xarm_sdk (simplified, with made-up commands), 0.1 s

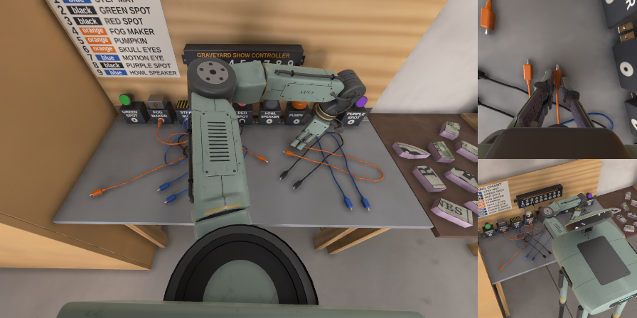R 701 -213 25, 9 25 -96, 94 -34 0, 13. Base. Head 1 53. Camera 230 2 538, 60 1 -80, 2 -100 0
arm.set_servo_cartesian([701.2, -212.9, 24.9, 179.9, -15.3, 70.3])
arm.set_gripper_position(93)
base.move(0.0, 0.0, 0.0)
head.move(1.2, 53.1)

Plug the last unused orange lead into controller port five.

arm.set_servo_cartesian([701.2, -212.9, 33.9, 179.8, -15.2, 70.3])
arm.set_gripper_position(2)
